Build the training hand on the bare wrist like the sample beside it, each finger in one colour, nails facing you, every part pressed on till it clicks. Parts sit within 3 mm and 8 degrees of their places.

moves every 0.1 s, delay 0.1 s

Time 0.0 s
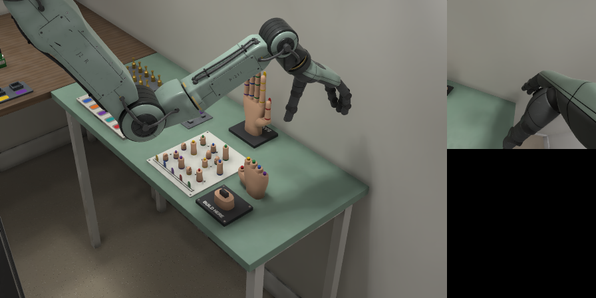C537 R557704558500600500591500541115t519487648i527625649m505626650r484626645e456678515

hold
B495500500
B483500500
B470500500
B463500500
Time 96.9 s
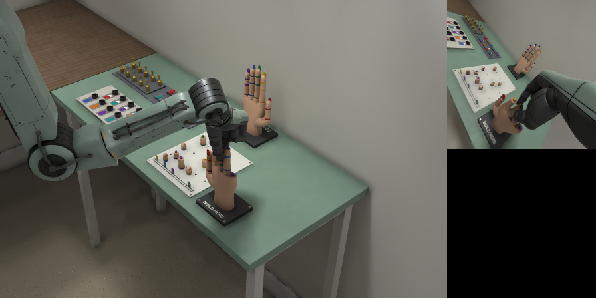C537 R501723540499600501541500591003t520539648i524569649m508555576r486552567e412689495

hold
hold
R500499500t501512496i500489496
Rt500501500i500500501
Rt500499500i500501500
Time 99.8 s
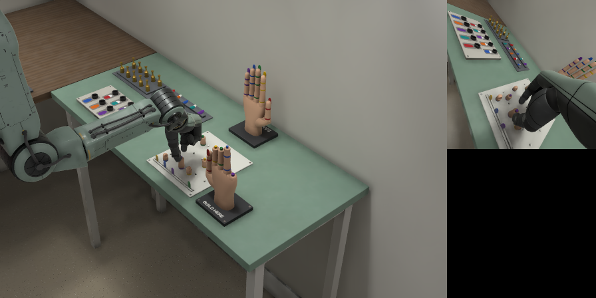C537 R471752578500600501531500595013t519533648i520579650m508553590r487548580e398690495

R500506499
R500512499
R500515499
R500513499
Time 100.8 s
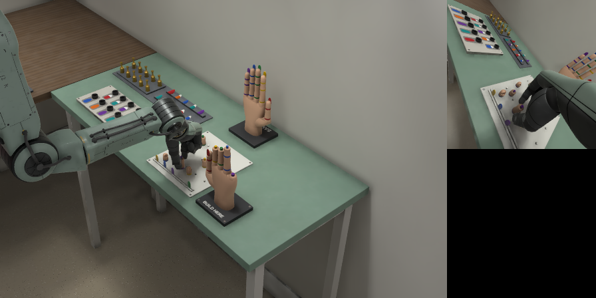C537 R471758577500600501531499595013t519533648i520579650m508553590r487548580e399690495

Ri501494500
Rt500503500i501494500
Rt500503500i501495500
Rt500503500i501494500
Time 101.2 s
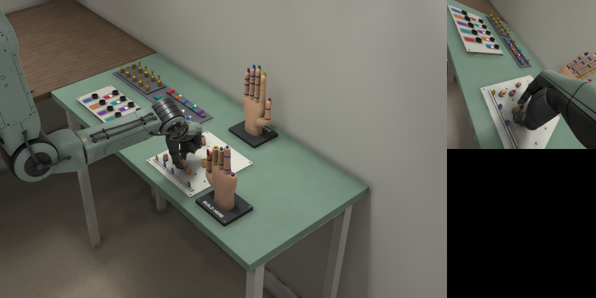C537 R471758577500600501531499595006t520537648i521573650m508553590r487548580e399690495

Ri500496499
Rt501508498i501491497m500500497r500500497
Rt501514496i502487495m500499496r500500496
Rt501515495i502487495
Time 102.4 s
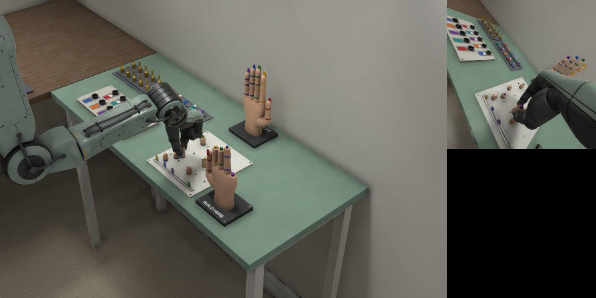C537 R474741571500600501540499591003t519539648i521570650m508553579r487550570e394690492

R517472456500508500500
R517474455499508500500
R518474455499508500500m500501499r500501499
R518474455499508500500
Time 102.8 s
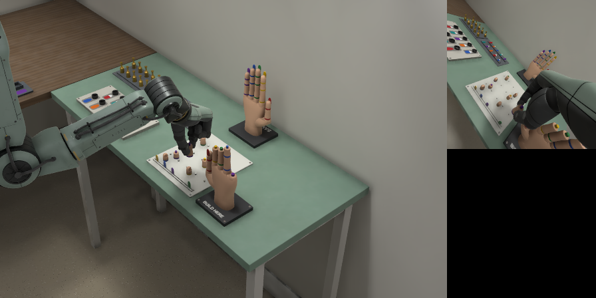C537 R481728552501600502552498586003t519539648i521570650m508554577r486550568e391690491

R518474455499508500500
R518474455499508500500
R522474458499509500500
R528474464499510501500
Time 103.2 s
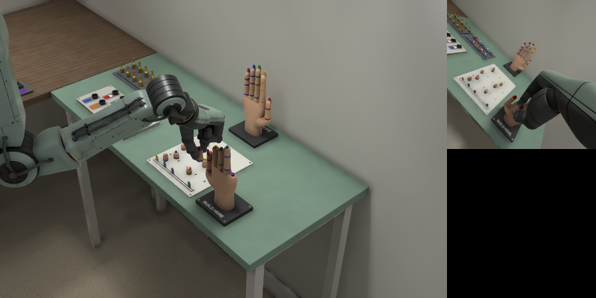C537 R489716532501600502562497579004t519539648i521570650m508554576r486551567e395690492

R534482481499510501500
R537496506499510500500
R531512518500508499500
R519524515500504499500
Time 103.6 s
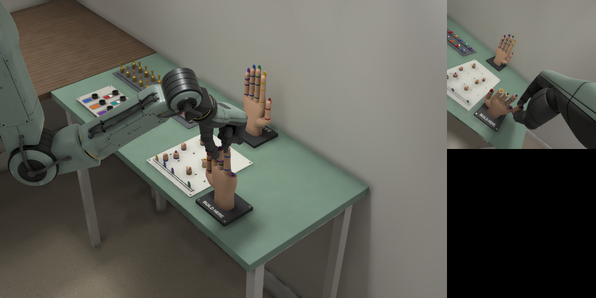C537 R501711527501600502572498569004t519539648i521570650m508554576r486551567e405690493

R509529508
R503528503
R501520501
R500510500
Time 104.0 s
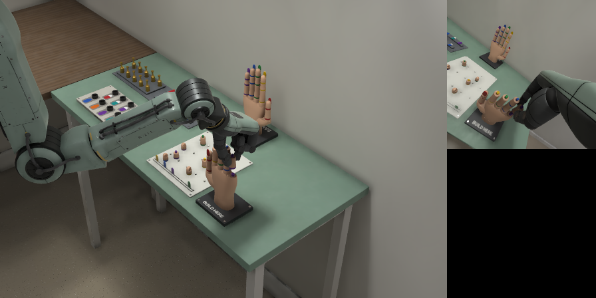C537 R507723531501600502574498567004t519539648i521570650m508554576r486551567e405690493

hold
hold
R500499500
hold
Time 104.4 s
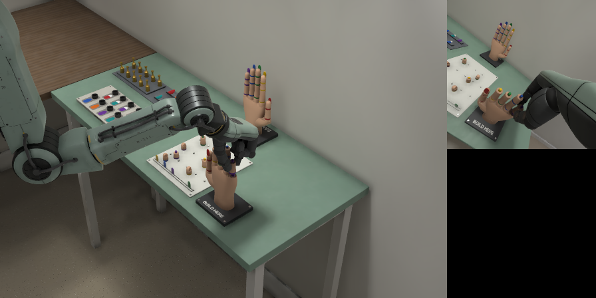C537 R507724531502600502574498567004t519539648i521570650m508554576r486551567e405690493

hold
hold
R501501501
R502501501
R501503500
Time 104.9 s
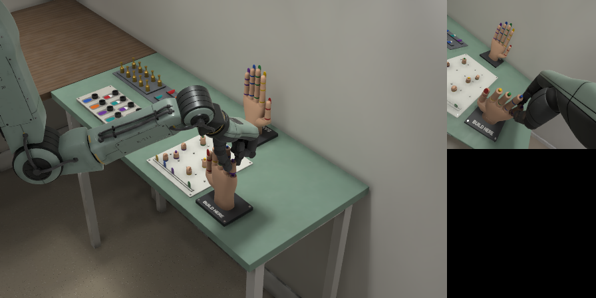C537 R507725532502600502574498567004t519539648i521570650m508554576r486551567e405690493

R500504500
R500505500
R500504500
R500503500
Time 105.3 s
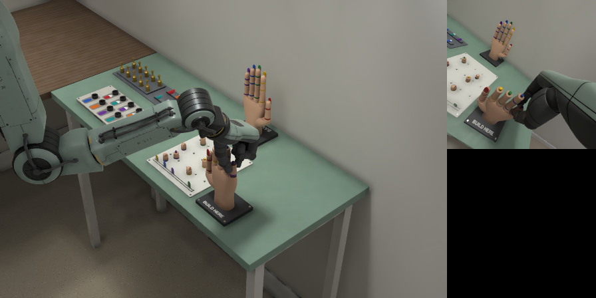C537 R507726532502600502574498567004t519539648i521570650m508554576r486551567e405690493

R500502500
R500502500
hold
hold
R500502500t504522493i504478491
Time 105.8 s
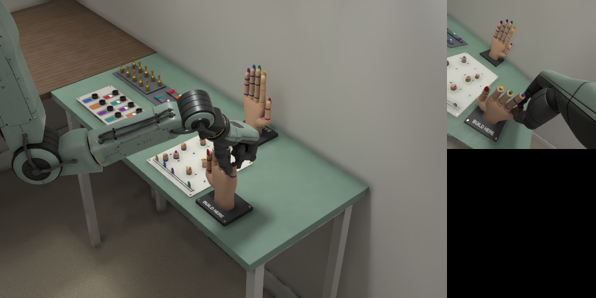C537 R507727532502600502574497567004t519539648i521570650m508554576r486551567e405690493

R500505500t504525492i504476490
R500508500t504525491i504475490
R500511500
R500514500
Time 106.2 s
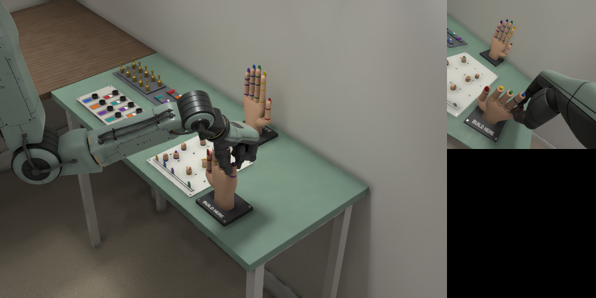C537 R507728532502600502574497567003t520539648i521569650m508554576r486551567e404690493

R500517500t503525491i505475489
R500517500
hold
hold
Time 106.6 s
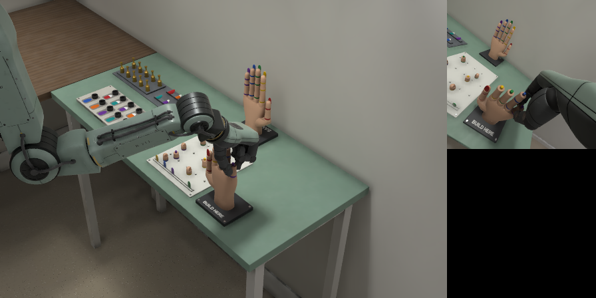C537 R508728532503600503574496567003t519538648i522568650m508554576r486551567e404690493

hold
R499509500
R499503500
R499500500
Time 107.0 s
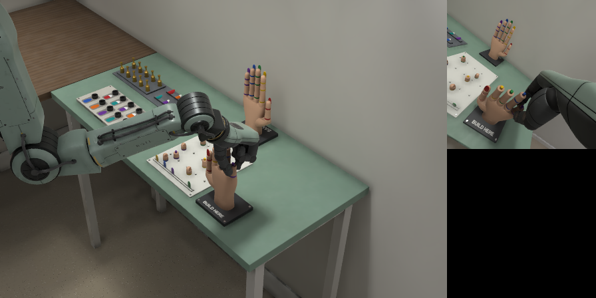C537 R508728532502600502574497567004t519538648i522568650m508554576r486551567e405690493

R499498500
R499498499
hold
hold
Rt502520494i503481493
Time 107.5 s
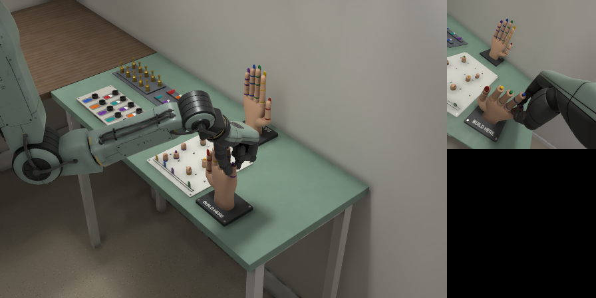C537 R507728532502600502574497567004t519538648i522568650m508554576r486551567e404690493

R500500500t501507498i501494498
R500499500t500499500i500501500
R499497500
R500488500499499500500t500499500
R500477500499498500500i500500499
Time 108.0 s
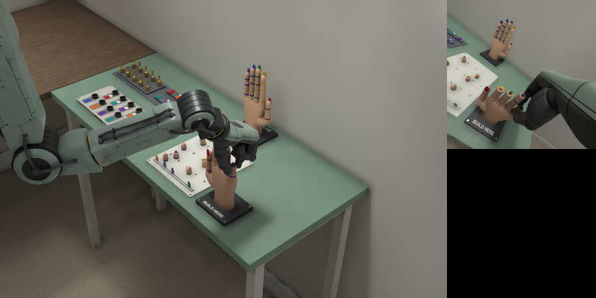C537 R507725532502600501574498567007t519537648i521571650m508554576r486551567e405690493

R500464501500497500500t500497500i500502500
R498457505500496501500t500494500i499508500m500498503r500499504
R493461517500494501500t501496500i499508500m500499504r500497507
R488471531500493501500t501499500m500499509r500498509
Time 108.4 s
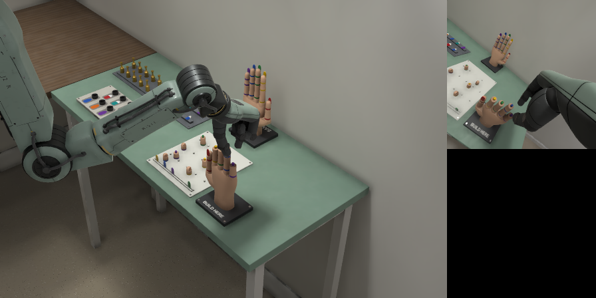C537 R506709535502600501569498572013t519532648i521576650m508553579r487550571e411689495

R485491538500494501500m500500506r500499507
R484509537500495501500r500500505
R486521532500496501500m500500503
R489527526500497500500r500500502
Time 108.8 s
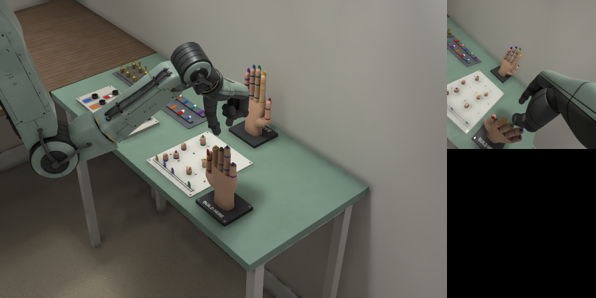C537 R500709549501600501564499577014t520533648i521579650m508553584r487549578e411689497

R491530522501497500500m500500503
R492532520501496500500m500500503
R492533520500496500500
R492533520500497500500
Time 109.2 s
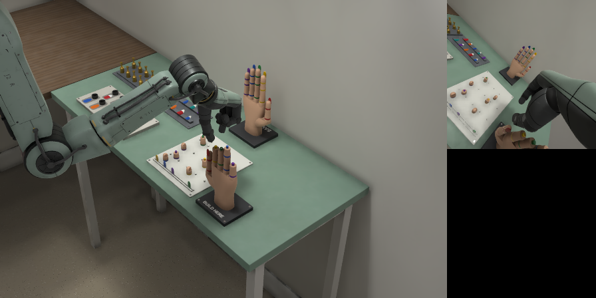C537 R496722559500600500560500580014t520533648i521579650m508552588r487549580e407689497

R492532520501497499500
R492532520501496499500
R492532520500496500500
R492532520500497500500
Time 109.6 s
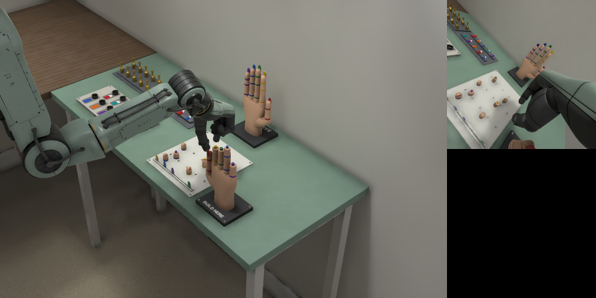C537 R492736568500600500555500583014t520533648i521579650m508552589r487549580e405689498

R492533520501497500500
R492531519501497500500
R493526516500497499500
R495520512500498499500
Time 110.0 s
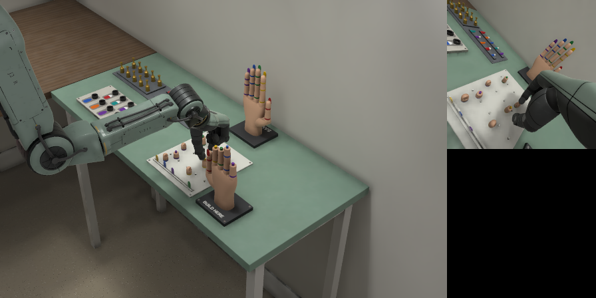C537 R489750577500600500551500586014t520533648i521579650m508552589r487549580e406689500

R497511506501499500500
R499503502
hold
hold
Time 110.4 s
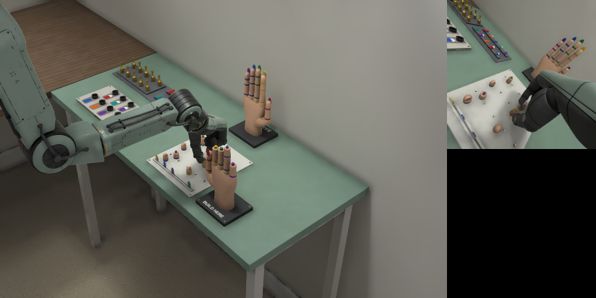C537 R488754579500600500550500587014t520533648i521579650m508552589r487549580e407689501

R500500500
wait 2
R500506500
R500513499
R500515499
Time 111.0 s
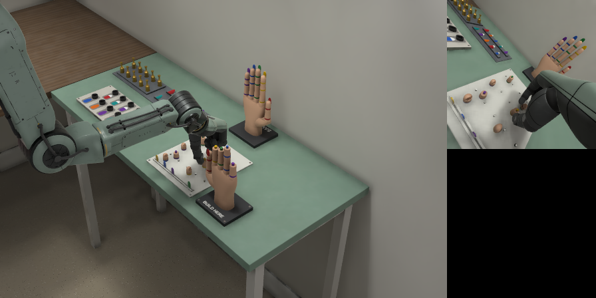C537 R488756579500600500550500587014t520533648i521579650m508552589r487549580e407689501

R500513499
R500507500
R500502500
hold
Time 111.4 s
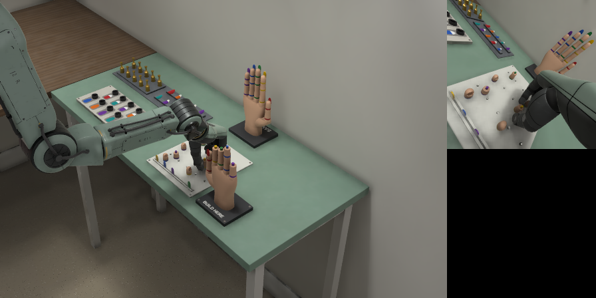C537 R488761579500600500550500587014t520533648i521579650m508552589r487549580e408689501

hold
Rt500503500i500498500
Rt500504500i500497500
Rt500504500i500497500
Rt500503500i500497500
Rt499503500i500496500
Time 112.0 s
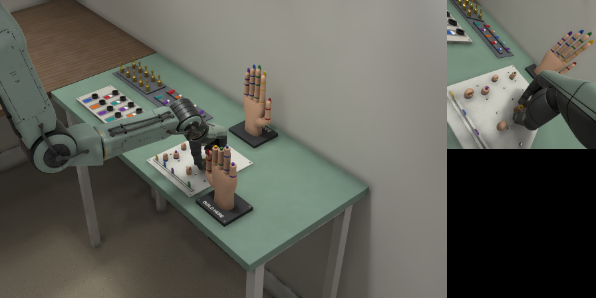C537 R488761579500600500550500587008t520537648i521576650m508552589r487549580e408689501

Rt499503500
Rt500503500i501496500
Rt500504500i500496500
Rt500501500i500499500
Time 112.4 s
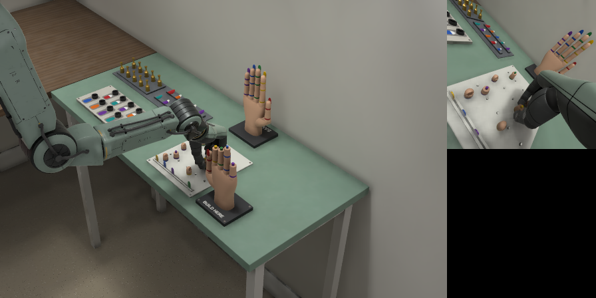C537 R488761579500600500550500587003t519540649i521572650m508552589r487549580e408689501

Rt501507498i501494498m500500498r500500498
Rt502513496i502488496m500500496r500500496
Rt502514495i502487495
R500498500t501514495i502486495m500500496r500500496
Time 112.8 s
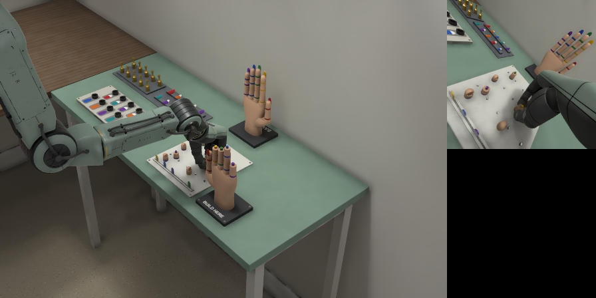C537 R488761579500600500550500587001t519541648i521571650m508553586r487549576e408689501

R500494500t501514496m500500496r500500497
R501488497500501500500t502514496m500500496r500500497
R502480491500502500500m500500496r500501497
R503472485500504500500
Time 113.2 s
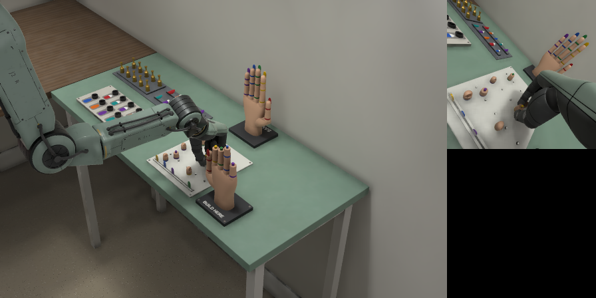C537 R488755577500600501551499586001t519541648i521571650m508553581r487549572e406689500

R504464481500506500500m500500496r500501497
R505459478500507500500
R505458478500506500500m500501497r500501497
R506458478500506500500
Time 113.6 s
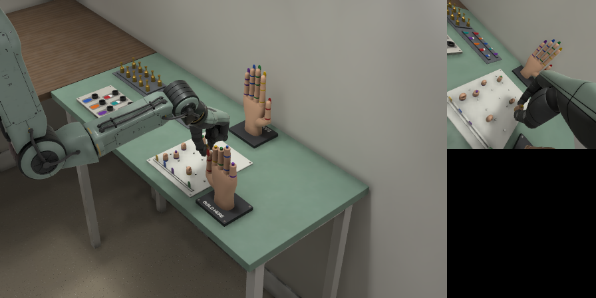C537 R490738568501600501559498581001t519541648i521571650m509553577r486550569e402690496

R506458477500507500500
R506458476500507500500
R507458475499506500500
R507465472499506500500
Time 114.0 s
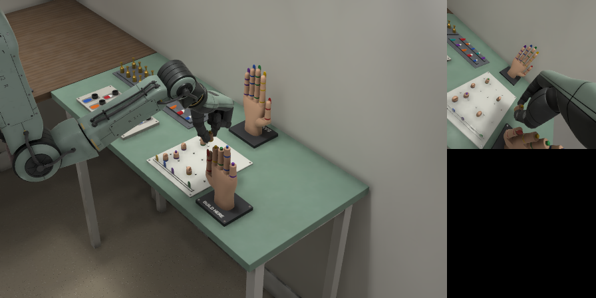C537 R493720558502600502567497574002t519541648i521571650m509554576r486551568e402690495

R508476468500507500500
R508490470500507501500
R506502479499505501500
R503508489499503500500
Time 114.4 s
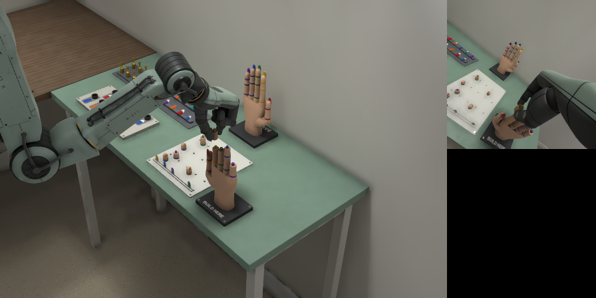C537 R496713546502600502573497568002t519541648i521571650m509554576r486551568e401690494

R501505496
R500501499
hold
hold
hold
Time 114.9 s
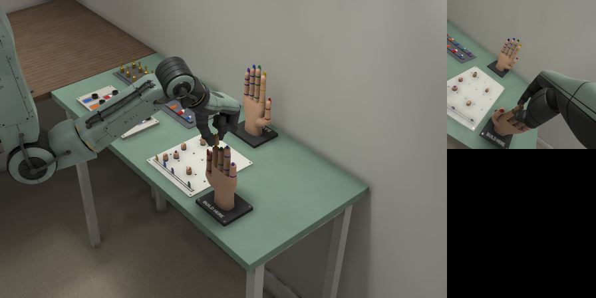C537 R496715544502600501574498567002t519541648i521571650m509554576r486551568e400690494

R500501500
R500502499
R500504499
R500505500
R500505500
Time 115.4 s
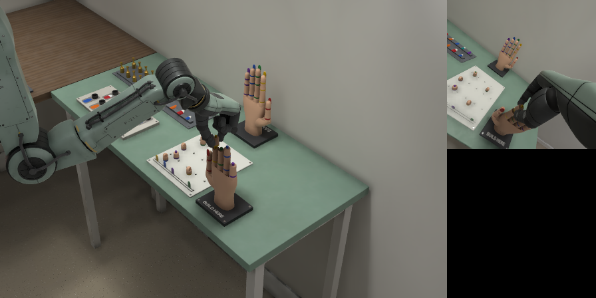C537 R496716544502600501574498567002t519541648i521571650m509554576r486551568e400690494

R500504500
R500503500
R500502500
hold
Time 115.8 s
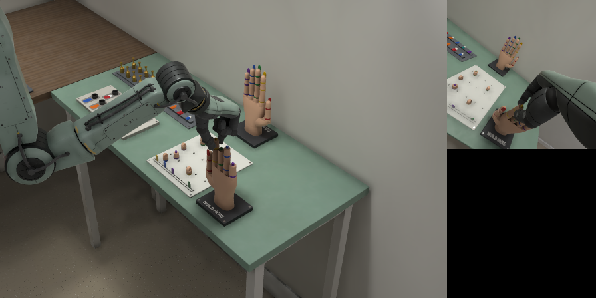C537 R496718544502600501574498567002t519541648i521571649m509554576r486551568e399690493

R500501500
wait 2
R500503500t504521493i503480493r500501500
R500505500t505523492i504478492
R500508500t505524491i504477491
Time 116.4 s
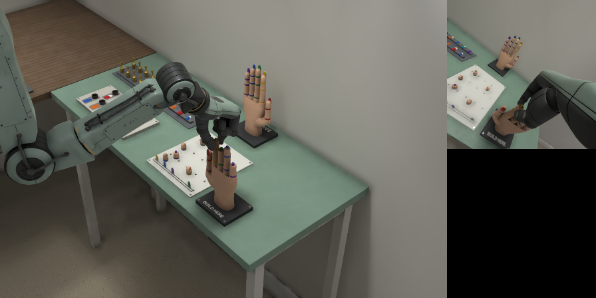C537 R496718544502600502574497567001t519542648i521571650m509554576r486551568e399690493

R500511500
R499515500
R500518500500500501500t503523492
R500517500
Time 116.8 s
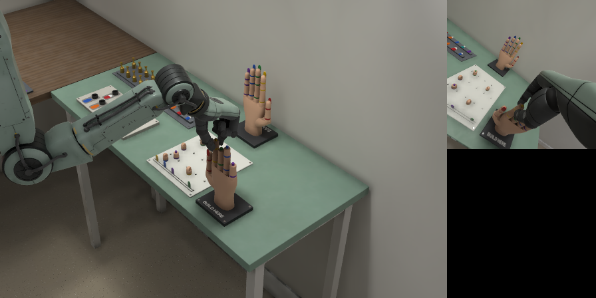C537 R496719544503600503574496567001t519542648i521570649m509554576r486552568e399690493

R500517500
hold
hold
R500510500
R500503500
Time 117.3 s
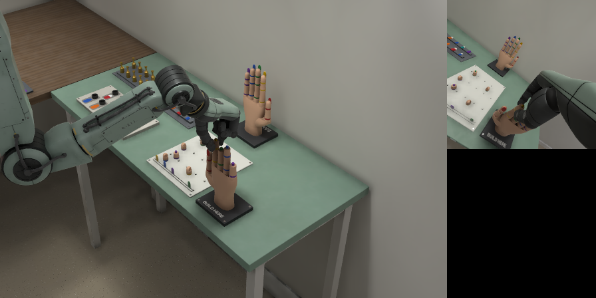C537 R496719544503600503574496567001t519541648i522570649m509554576r486552568e399690493

R500500500
R500498499
R499498499
hold
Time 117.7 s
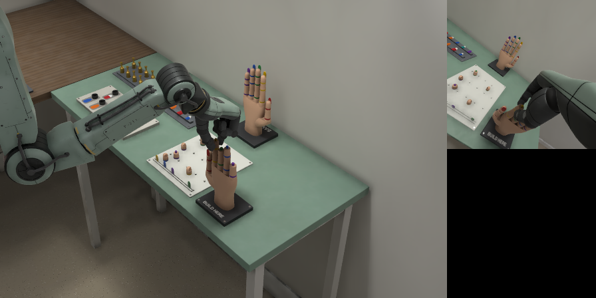C537 R496719544502600502574497567001t519541648i521570650m509554576r486552568e399690493

hold
R500500500t502518494i503482494
Rt501506498i501494498
Rt500499500i500501500
R500498500
R500489500500498500500
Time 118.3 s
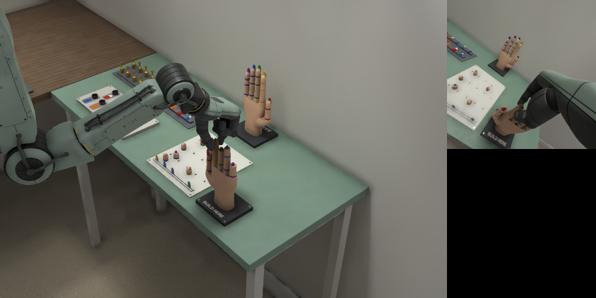C537 R496718544502600502574497567004t519540648i521572650m509554576r486552568e399690493

R498481503500496500500t500499500i500500499
R492478511500492500500t500497500i499502500
R485482520499488501500t500494500i499506500m500499503r500499503
R484499523499488501500m500497505r500498507
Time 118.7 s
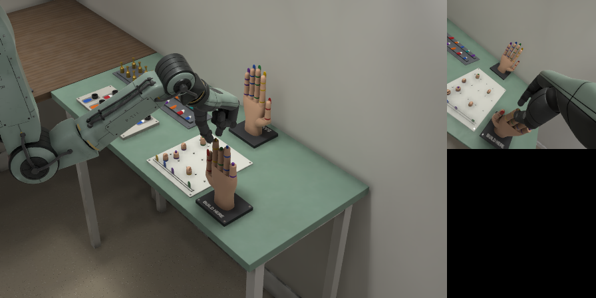C537 R494712546502600502569497572005t519539648i521573649m509554576r486552568e402690494

R485518522500490501500t501496500i500504500m500499508r500497508
R487529518500492501500m500500505r500498507
R489531515500493500500m500500503r500499505
R490532513501493500500i499501500m499500503
